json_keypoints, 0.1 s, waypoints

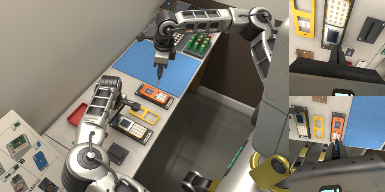R 478 -181 167, 0 0 -100, 53 -85 0, 16. L 509 40 39, -1 1 -100, -19 98 1, 3. Base. Camera 160 307 759, 38 -48 -79, -76 -65 3
{"right": {"points": [478.2, -180.7, 287.2, 469.0, -165.6, 167.2, 487.8, -196.0, 167.3]}, "left": {"points": [509.7, 39.0, 159.0, 507.0, 51.2, 39.1, 511.3, 28.3, 38.9]}, "base": [0.0, 0.0, 0.000]}

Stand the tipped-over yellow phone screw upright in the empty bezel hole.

{"right": {"points": [478.2, -180.8, 287.2, 473.1, -172.4, 167.2, 483.6, -189.4, 167.2]}, "left": {"points": [509.7, 39.3, 158.9, 506.9, 52.1, 39.0, 511.5, 27.8, 38.9]}, "base": [-0.5, 0.1, 0.000]}
